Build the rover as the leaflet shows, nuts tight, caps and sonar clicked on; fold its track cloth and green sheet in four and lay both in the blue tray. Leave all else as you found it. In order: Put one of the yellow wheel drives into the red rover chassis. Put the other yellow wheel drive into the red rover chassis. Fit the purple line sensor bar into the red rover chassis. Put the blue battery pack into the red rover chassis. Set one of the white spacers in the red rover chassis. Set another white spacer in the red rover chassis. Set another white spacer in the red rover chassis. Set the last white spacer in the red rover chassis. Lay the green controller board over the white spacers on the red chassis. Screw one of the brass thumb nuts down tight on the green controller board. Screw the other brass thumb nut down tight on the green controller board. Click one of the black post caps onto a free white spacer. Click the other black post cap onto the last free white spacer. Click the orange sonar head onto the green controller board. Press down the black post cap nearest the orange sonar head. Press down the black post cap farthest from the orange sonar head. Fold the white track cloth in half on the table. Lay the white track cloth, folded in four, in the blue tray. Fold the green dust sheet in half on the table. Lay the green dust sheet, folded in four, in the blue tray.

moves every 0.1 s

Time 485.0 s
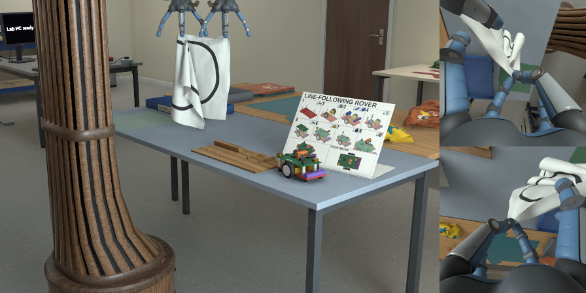C515 R505548935500600500491500600000t500494679i616500677m500510680r384500677e532473835 L452548946500600500501500400000t500511677i616500677m501494674r384500677e444493844

R488499524501485500500e493503524 L485500498500489500500
R488499524500484500500 L486500497500489501500e500512503
R487500524500484499500 L487500497500488501500e499524503
R486501524501485499500 L487500498500488500500e499521503
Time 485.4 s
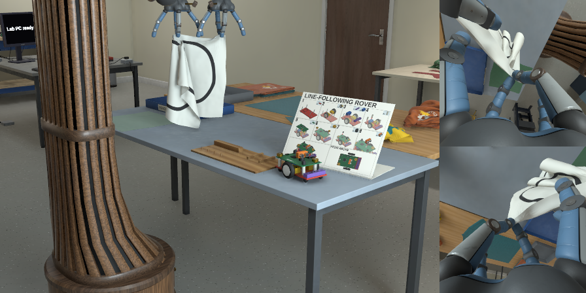C515 R499548947500600500464500593000t500494679i616500677m500510680r384500677e528473846 L446548945500600501521501402000t500511677i616500677m501494674r384500677e442498843

R485501524501485500500 L487501498499489500500e500518504
R485501524500485500500 L488501497499489500500e500513503
R484501524500485500500 L489501498500489500500
R483501524501484499500 L490501498500489500500
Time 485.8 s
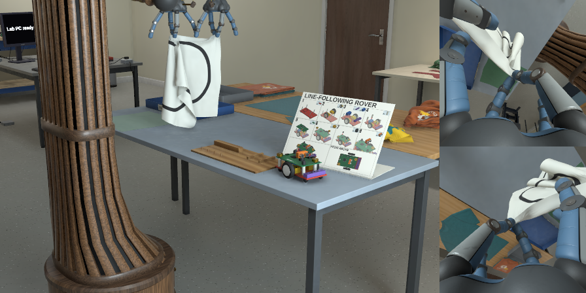C515 R493549958500600499443500582000t500494679i616500677m500510680r384500677e524475858 L442549944500600500538501407000t500511677i616500677m501494674r384500677e442504843

R482501524501484499500 L491502498499488500500
R481501524501485500500 L491502498499488500500e501510505
R481502524501485500500 L492502499500489500500e500512504
R482502522501486499500 L494502499500490500500e500507503
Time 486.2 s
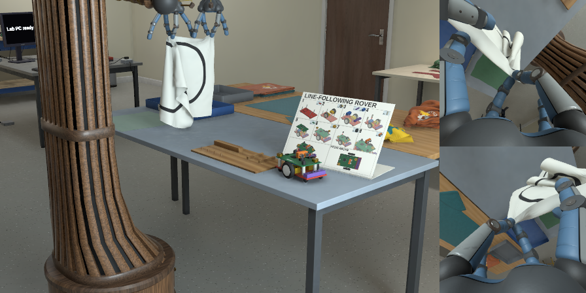C515 R486550969500600500425500566000t500494679i616500677m500510680r384500677e517477868 L439550944500600500554500416000t500511677i616500677m501494674r384500677e441507843

R483501518500488499500 L495502499500491500500e500504501
R485501514500491500500 L495501499500493500500e501501502
R489501509501493500500 L496500499500495500500
R494500504
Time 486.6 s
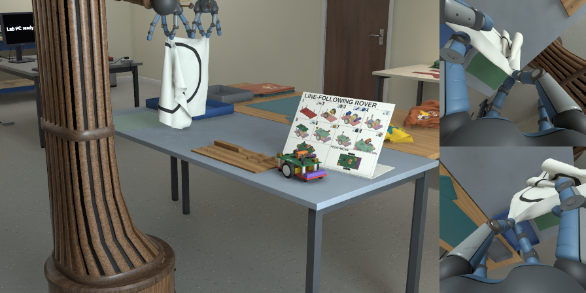C515 R481551975500600500417500556000t500494679i616500677m500510680r384500677e513478875 L437551943500600500562500421000t500511677i616500677m501494674r384500677e440508843

hold
R499499500
hold
L498500500
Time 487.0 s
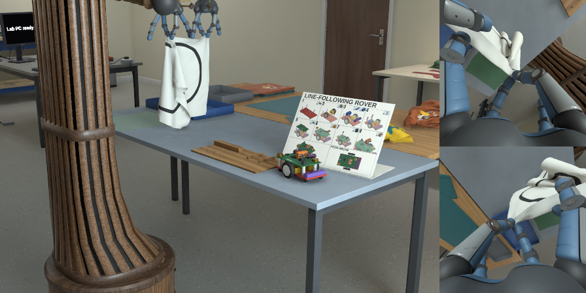C515 R481551975500600500417500556000t500494679i616500677m500510680r384500677e512478875 L438551943499600500561500421000t500511677i616500677m501494674r384500677e440508843

R498504500500499500500 L499505499500499499500
R498511500500497500500 L501511497500498499500
R500518498500496500500e500509501 L503518494500498500500e495500492
R502523496500497500500e501510499 L506523491500498500500e492502487
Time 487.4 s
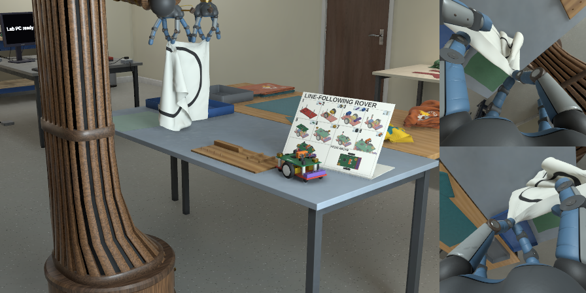C515 R481557974500600500415500552000t500494679i616500677m500510680r384500677e513480875 L439557941500600500564500423000t500511677i616500677m501494674r384500677e439509840

R506524491500497500500 L510524486e489507487
R510524486 L512523483e485519486
R515522481500499500500 L515521479e482523485
R517520478 L518521477
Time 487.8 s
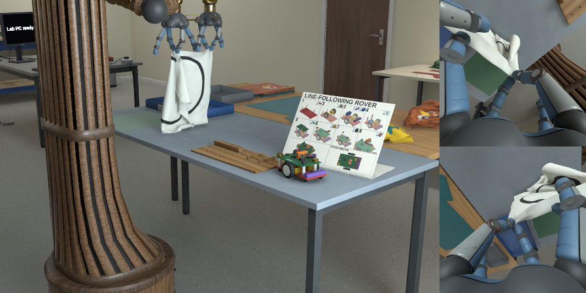C515 R487568968500600500414500550000t500494679i616500677m500510680r384500677e516486870 L446568933500600500564500423000t500511677i616500677m501494674r384500677e431516833

R518520477500499500500 L518521477
R517521478 L517521478
R516522479e511510481 L516521480e489496486
R515522480 L516522480e490494487
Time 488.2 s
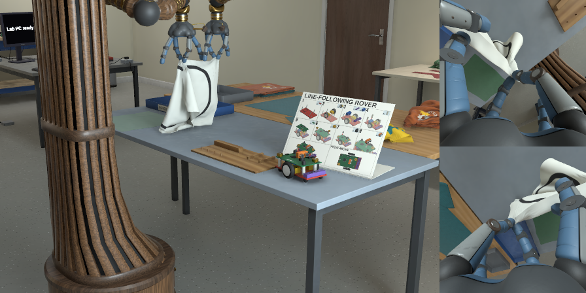C515 R495578958500600500413500550000t500494679i616500677m500510680r384500677e522491860 L454578924499600500564500423000t500511677i616500677m501494674r384500677e424518825

R515522480 L515522480e489501489
R516522480 L515522480e491498490
R516522480 L516522480e493495491
R516522481 L516522480
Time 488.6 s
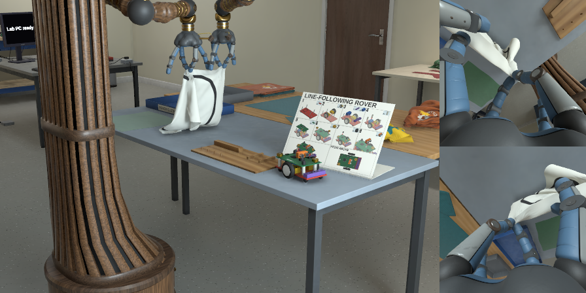C515 R503588949500600500413500549000t500494679i616500677m500510680r384500677e526495851 L462588915499600500564500423000t500511677i616500677m501494674r384500677e419516820

R515523481 L515523480
R514524480 L514523481
R514523481 L514523482
R514524482e504511483 L514523481
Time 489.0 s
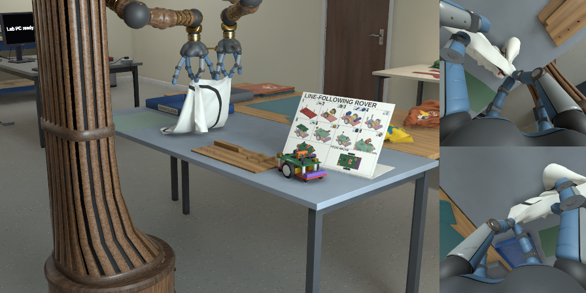C515 R510599940499600500413500550000t500494679i616500677m500510680r384500677e529502843 L469599906499600500564500423000t500511677i616500677m501494674r384500677e415520817

R514524482e503510486 L514524482
R514524482e503511483 L514525482
R514525482 L513525482
R514526482 L513525482
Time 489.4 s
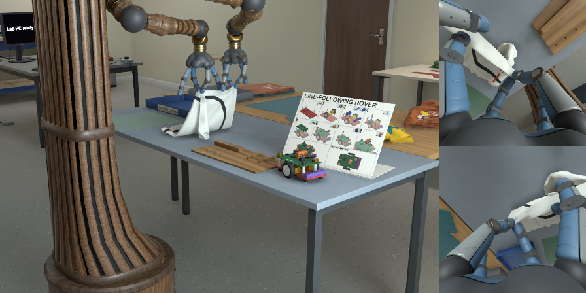C515 R517611932499600500413500549000t500494679i616500677m500510680r384500677e530506835 L476611898499600500564501423000t500511677i616500677m501494674r384500677e412523817

R514525482 L514525483
R514525483 L513526483
R512524484e500510488 L512524484
R510522486 L511521486
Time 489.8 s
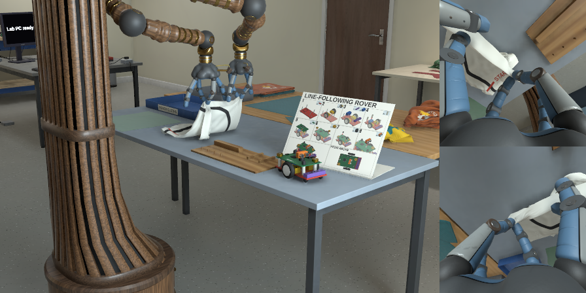C515 R523622925499600500413500549000t500494679i616500677m500510680r384500677e530512829 L482622890499600500564501423000t500511677i616500677m501494674r384500677e410528818

R508517489 L507517490
R506512492 L505513493
R502506496 L502506495
hold
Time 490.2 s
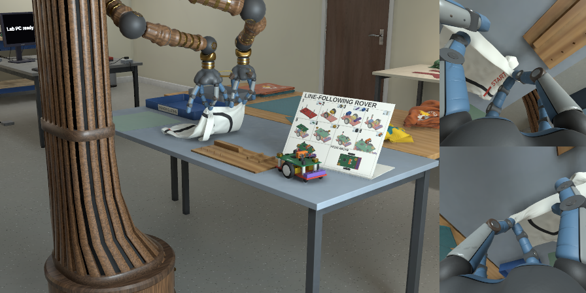C515 R526627922499600500413500550000t500494679i616500677m500510680r384500677e530515827 L485627887500600500564500423000t500511677i616500677m501494674r384500677e410530819

R498499500500500499500
hold
hold
L499500500
hold
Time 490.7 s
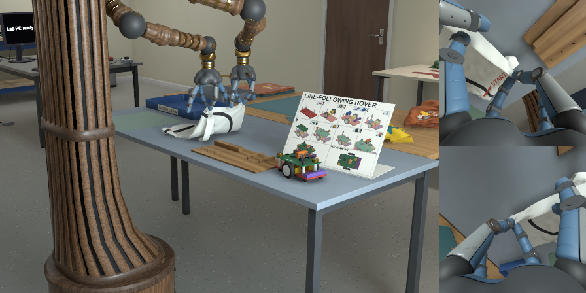C515 R526627922500600500413500550000t500494679i616500677m500510680r384500677e530515827 L485627887500600500564500423000t500511677i616500677m501494674r384500677e410530819

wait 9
Lt500480486
Lt500489492i508500497m499513490r492500496
Lt500507498i520500489m499491500r481500489
Lt500519501i526500483m499476504r478500486
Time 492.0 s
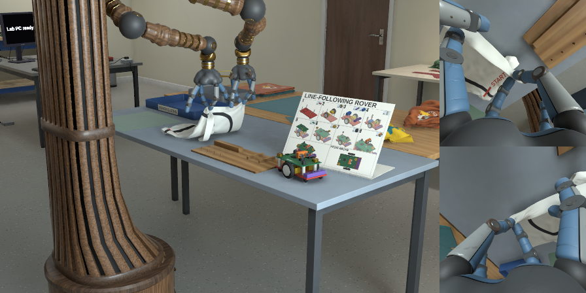C515 R526627922500600500413500550000t500494679i616500677m500510680r384500677e530515827 L485627887500600500564500423003t500514675i629500670m500492672r372500671e410530819

Lt500521503i521500485m500473506r481500487
Lt500514503m500480505r487500491
Lt500504501i505500496m500492502r492500494
Lr496500496
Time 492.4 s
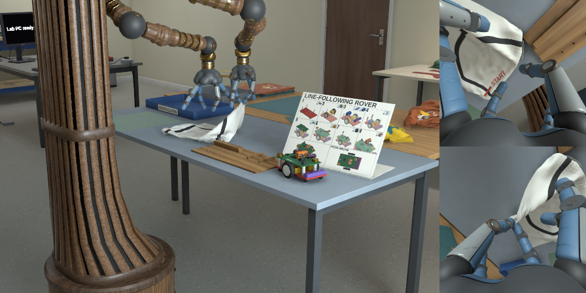C515 R526627922500600500413500550000t500494679i616500677m500510680r384500677e530515827 L485627887500600500564500423044t500532679i646500658m500468679r355500659e410530819

hold
Lr499500499
hold
hold
L497489502e505492500
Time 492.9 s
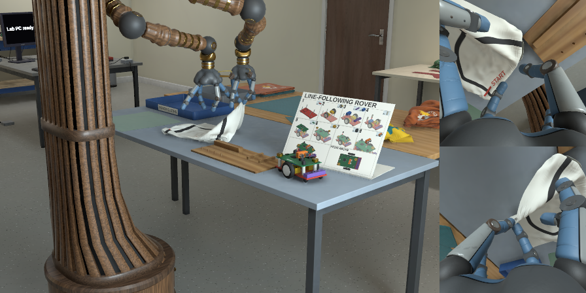C515 R526627922500600500413500550000t500494679i616500677m500510680r384500677e530515827 L485627887500600500564500423044t500532679i646500658m500468679r354500657e410530819

L495479505
L491481510
L486490517
L483496525
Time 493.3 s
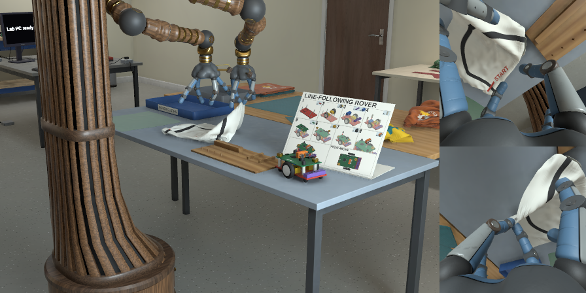C515 R526627922500600500413500550000t500494679i616500677m500510680r384500677e530515827 L481620892500600500564500423044t500532679i646500658m500468679r354500657e411527818

L481499532
L480500537
L480500541
L481501543
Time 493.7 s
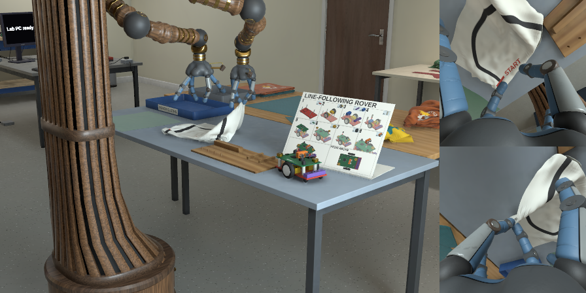C515 R526627922500600500413500550000t500494679i616500677m500510680r384500677e530515827 L473620908500600500564500423044t500532679i646500658m500468679r354500657e415531823

L481501544
L485500541e519508525
L488500538e519506525
L493503538
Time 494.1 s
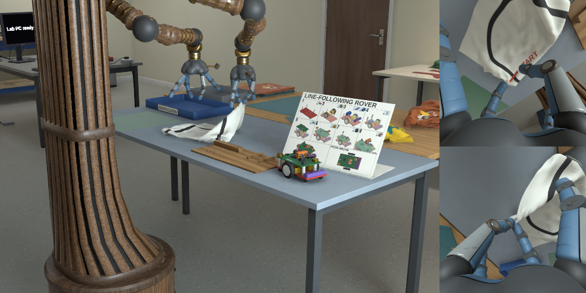C515 R526627922500600500413500550000t500494679i616500677m500510680r384500677e530515826 L467621926500600500564500423044t500532679i646500658m500468679r354500657e422535833

L497505539
L501508541
L505510543
L507512542
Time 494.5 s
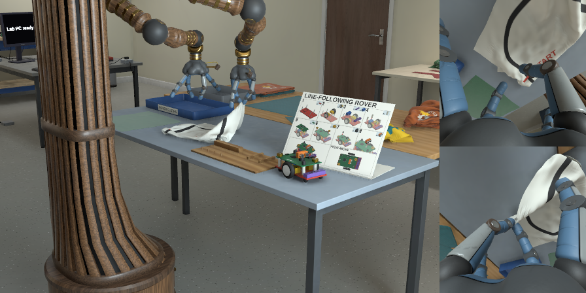C515 R526627922500600500413500550000t500494679i616500677m500510680r384500677e530515826 L468625945499600500564500423044t500532679i646500658m500468679r354500657e430539849

L509514540
L510517537
L510518532
L509520524
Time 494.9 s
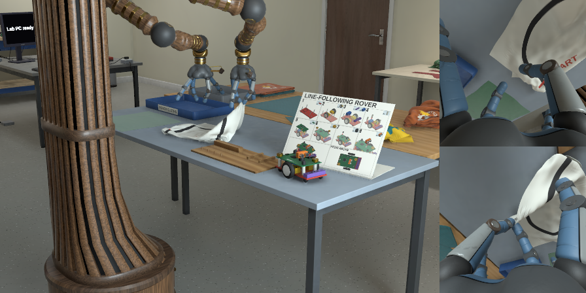C515 R526627922500600500413500550000t500494679i616500677m500510680r384500677e530515826 L473632961499600499564500423044t500532679i646500658m500468679r354500657e436543866

L508524518
L508530515e502508525
L508534512
L506531507
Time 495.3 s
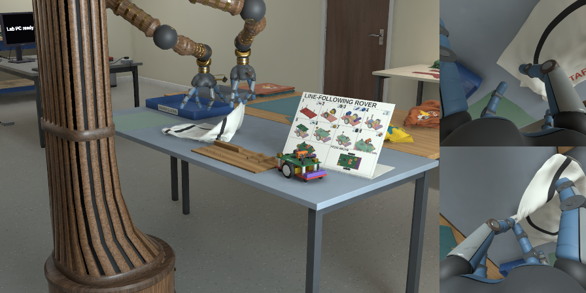C515 R526627922500600500413500550000t500494679i616500677m500510680r384500677e530515826 L477645969499600499564500423044t500532679i646500658m500468679r354500657e437547877

L503523503
L501512501
hold
hold
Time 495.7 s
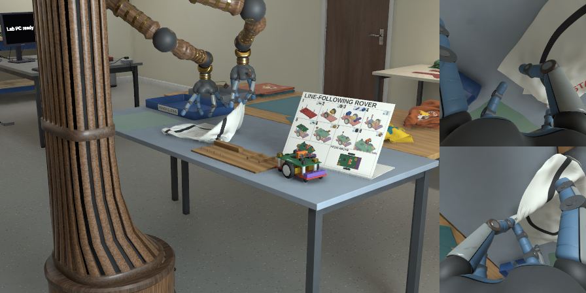C515 R526627922500600500413500550000t500494679i616500677m500510680r384500677e530515826 L478652970500600500564500423044t500532679i646500658m500468679r354500657e435549880

hold
hold
hold
hold
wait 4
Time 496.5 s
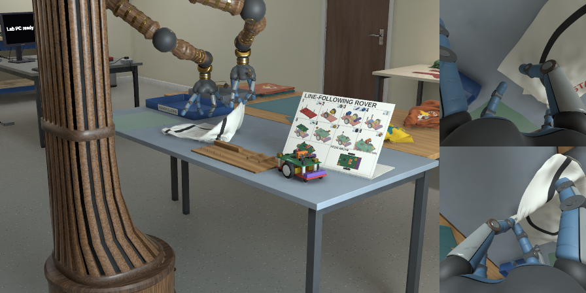C515 R526627922500600500413500550000t500494679i616500677m500510680r384500677e530515826 L479652969500600500564500423044t500532679i646500658m500468679r354500657e435549879

L499507501
L499515502
L500518503
L500518503
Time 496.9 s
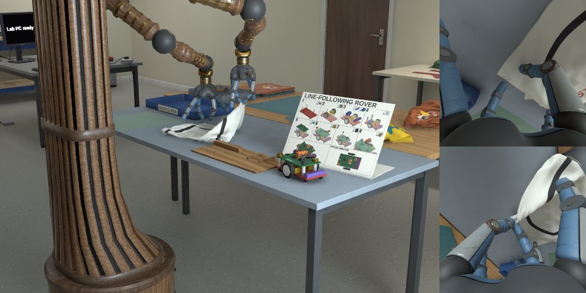C515 R526627922500600500413500550000t500494679i616500677m500510680r384500677e530515826 L479659970500600500564500423044t500532679i646500658m500468679r354500657e434552882

L499516502
L499513500
L499509500
L498506500
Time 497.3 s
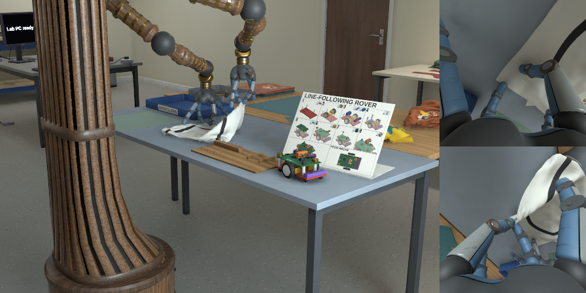C515 R526627922500600500413500550000t500494679i616500677m500510680r384500677e530515826 L479664971500600500564500423044t500532679i646500658m500468679r354500657e433554885

L498503500
hold
hold
Lt500495500m500504500
hold
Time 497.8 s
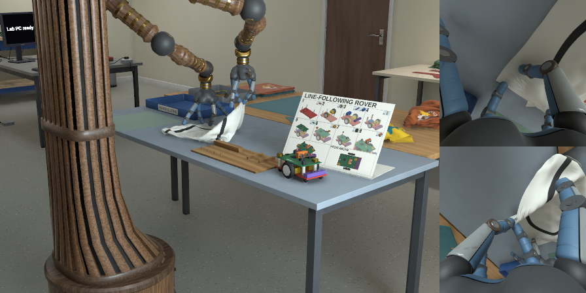C515 R526627922500600500413500550000t500494679i616500677m500510680r384500677e530515826 L479665971500600500564500423039t500529679i646500658m500470678r354500657e433554885

Lt500495500m500504500
Lt500496500m500504500
Lt500496500
Lt500496501m500504501
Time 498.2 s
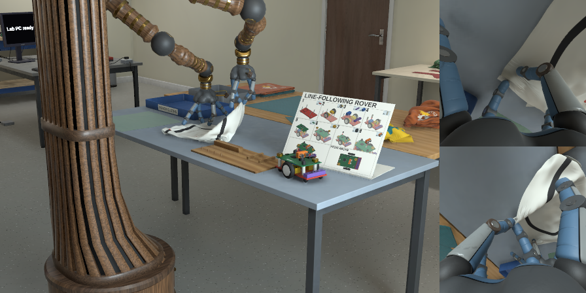C515 R526627922500600500413500550000t500494679i616500677m500510680r384500677e530515826 L479665971500600500564500423029t500523678i646500658m500475678r354500657e433554885

Lt500496501m500504501
Lt500496500m500504500
Lt500495500m500505500
Lt500495500m500505500
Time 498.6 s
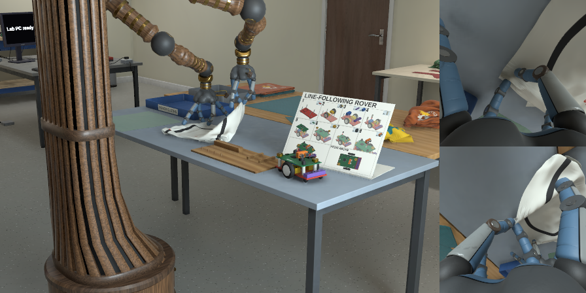C515 R526627922500600500413500550000t500494679i616500677m500510680r384500677e530515826 L479665971500600500564500423017t500517679i646500658m500481678r354500657e433554885

Lt500495500
Lt500495500m500504500
Lt500495500m500504500
Lt500495500m500504500
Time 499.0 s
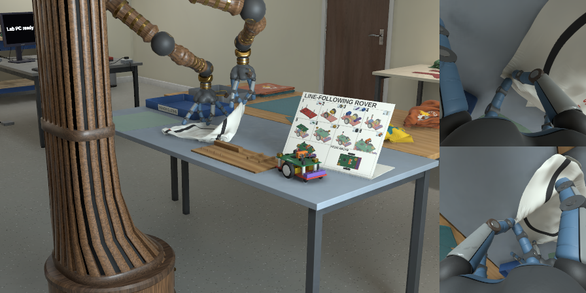C515 R526627922500600500413500550000t500494679i616500677m500510680r384500677e530515826 L479665971500600500564500423005t500511679i646500658m500485679r354500657e433554885

Lt500495500m500504500
Lt500495500m500504500
Lt500494500m500505500
Lt500494501m500503500
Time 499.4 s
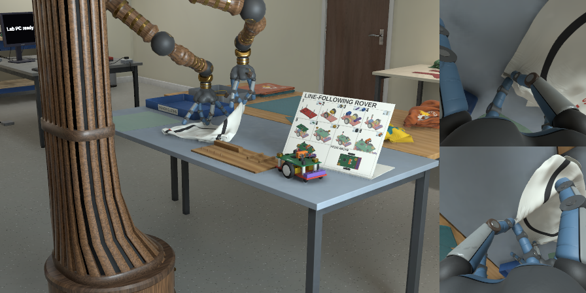C515 R526627922500600500413500550000t500494679i616500677m500510680r384500677e530515826 L479664971500600500564500423000t500507681i646500658m500487680r354500657e433554885

Lt500489494i498500501m500515492r503500503
L498503500t500480486i495500504m500529481r508500506
Lt500472480i492500506m500540471
Lt500472481i492500506m501538472r508500506
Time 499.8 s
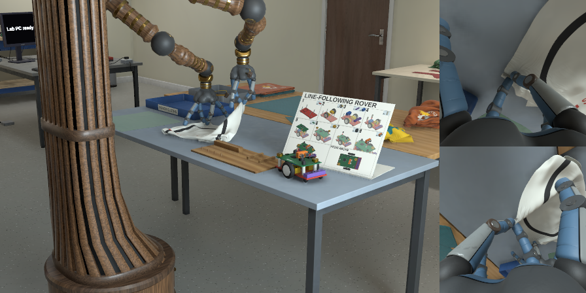C515 R526627922500600500413500550000t500494679i616500677m500510680r384500677e530515826 L479664971500600500564500423000t500505680i640500663m499488680r362500663e433554885

Li492500506r508500506
Li492500506r508500505
Li492500505r508500505
Li492500505r508500505
